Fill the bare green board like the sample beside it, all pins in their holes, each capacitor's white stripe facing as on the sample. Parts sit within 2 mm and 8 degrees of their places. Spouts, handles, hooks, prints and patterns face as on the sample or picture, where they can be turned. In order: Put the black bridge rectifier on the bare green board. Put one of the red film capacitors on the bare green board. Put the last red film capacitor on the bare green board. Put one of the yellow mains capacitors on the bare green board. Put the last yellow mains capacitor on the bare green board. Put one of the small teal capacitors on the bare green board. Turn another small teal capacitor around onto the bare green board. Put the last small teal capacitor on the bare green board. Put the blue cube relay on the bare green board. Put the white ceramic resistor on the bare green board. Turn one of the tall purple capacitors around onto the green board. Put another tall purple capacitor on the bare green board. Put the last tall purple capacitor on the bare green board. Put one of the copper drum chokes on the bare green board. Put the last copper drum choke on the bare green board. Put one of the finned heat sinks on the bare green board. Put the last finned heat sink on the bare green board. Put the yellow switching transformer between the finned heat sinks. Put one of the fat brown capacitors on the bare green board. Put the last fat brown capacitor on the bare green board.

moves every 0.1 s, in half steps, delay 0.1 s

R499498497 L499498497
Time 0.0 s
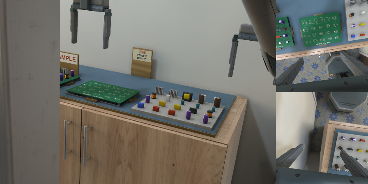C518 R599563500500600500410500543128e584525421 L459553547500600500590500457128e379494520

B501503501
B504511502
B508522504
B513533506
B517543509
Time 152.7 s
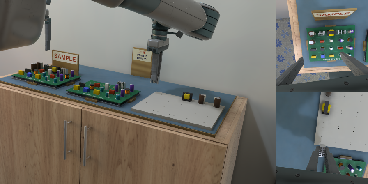C518 R522589579500600500457500409018e548518498 L387573610500600500594500466128e312519573

R358484525
R356492526
R356496526
R356498526
R356502526
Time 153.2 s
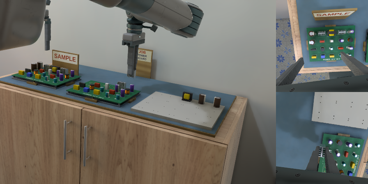C518 R498587584500600499457499409018e539519508 L387573610500600500594500466128e312519573

R361508524502500501500
R369518522
R389528519e426522548
R420542513e440524533
R453548506e460522519
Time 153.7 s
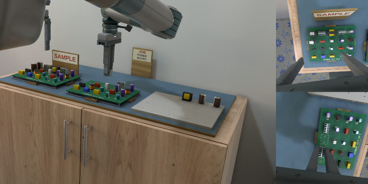C518 R473590589500600500457500410018e525523519 L387573610500600500594500466128e312519573

R478544502
R493532501
R499520497
hold
hold
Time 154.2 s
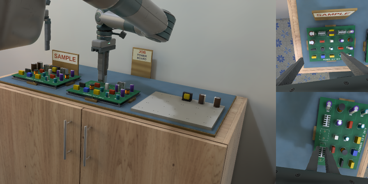C518 R469598590500600500457500410018e520527521 L387573610500600500594500466128e312519573

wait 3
R502500496
R502504496
R502508496
R501512498
R501514498
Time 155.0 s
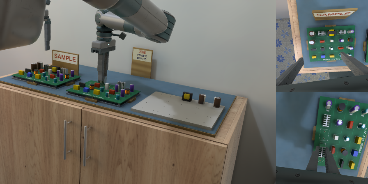C518 R469598589500600500457500410018e520527521 L387573610500600500594500466128e312519573

R501514498
hold
hold
hold
R502502496500500500523
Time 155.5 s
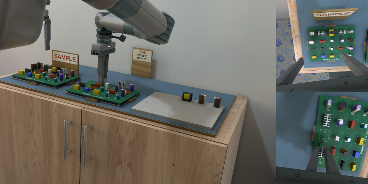C518 R469601589500600500457500410018e519528521 L387573610500600500594500466128e312519573

hold
R501500498
hold
R499496497
R501484498
R501468498
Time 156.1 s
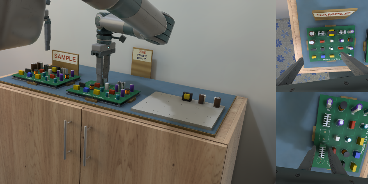C518 R469601589500600500457500410041e519528521 L387573610500600500594500466128e312519573

R506448497
R513434493
R545438484
R581454474
R613472464
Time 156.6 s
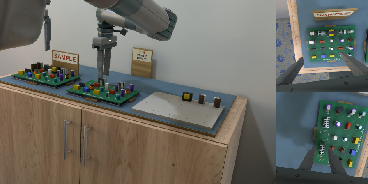C518 R472592589500600500457500409041e524524519 L387573610500600500594500466128e312519573

R631484461
R639492460e580484434
R640496458e577484431
R640496458e573482430
R640496458
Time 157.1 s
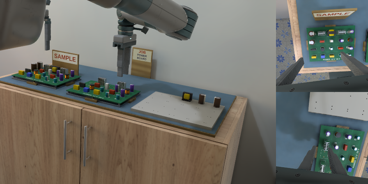C518 R497589582500600500457500409041e540521506 L387573610500600500594500466128e312519573

R640496458
R641498459
R640498458
R640498458
R640498458
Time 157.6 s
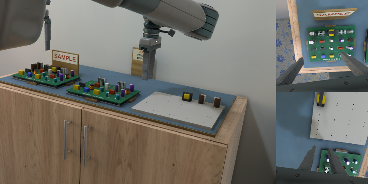C518 R521589575500600500457500409041e550518495 L387573610500600500594500466128e312519573

R641500456
R640504458e532484449
R637510459e527486455
R623526463
R605542467
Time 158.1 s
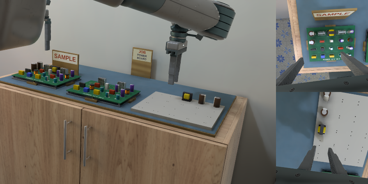C518 R550590567499600500457499409041e558515482 L387573610500600500594500466128e312519573

R570556477
R540562485
R515554494
R502542496
R499526497
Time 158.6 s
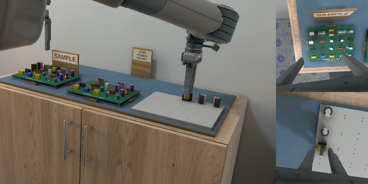C518 R561601564499600500458499409041e558519480 L388573610500600500594500466128e312519573

hold
hold
hold
R498498499
hold
